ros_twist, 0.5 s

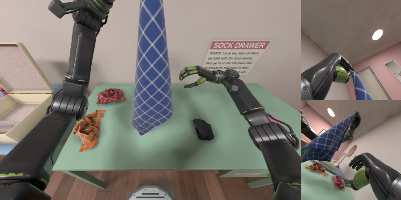R 555 -178 453, 4 82 -57, 2 57 82, 44, tips 15 18 125, 21 76 125, 4 76 125, -12 77 122, -28 79 109. L 415 -1 804, -34 -94 -10, 3 9 -100, 0, tips 11 -49 120, 17 -55 125, 4 -56 126, -12 -49 122, -27 -51 109. Base. Head 0 42. Camera 108 -2 734, 74 0 -67, 0 -100 0

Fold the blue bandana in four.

right_twist: {linear: {x: 0.001, y: -0.001, z: -0.002}, angular: {x: 0.00, y: 0.00, z: 0.01}}
right_gripper: {position: 0.043}
right_thumb: {thumb_x: 0.000, thumb_y: 0.000, thumb_z: 0.000}
right_index: {index_x: 0.000, index_y: 0.000, index_z: 0.000}
right_middle: {middle_x: 0.000, middle_y: 0.000, middle_z: 0.000}
right_ring: {ring_x: 0.000, ring_y: 0.000, ring_z: 0.000}
right_little: {little_x: 0.000, little_y: 0.000, little_z: 0.000}
left_twist: {linear: {x: -0.005, y: -0.002, z: 0.000}, angular: {x: -0.02, y: 0.00, z: -0.06}}
left_gripper: {position: 0.000}
left_thumb: {thumb_x: 0.000, thumb_y: 0.000, thumb_z: 0.000}
left_index: {index_x: 0.000, index_y: 0.000, index_z: 0.000}
left_middle: {middle_x: 0.000, middle_y: 0.000, middle_z: 0.000}
left_ring: {ring_x: 0.000, ring_y: 0.000, ring_z: 0.000}
left_little: {little_x: 0.000, little_y: 0.000, little_z: 0.000}
cmd_vel: {linear: {x: 0.000, y: 0.000}, angular: {z: 0.000}}
head: {pan: 0.00, tilt: 0.00}
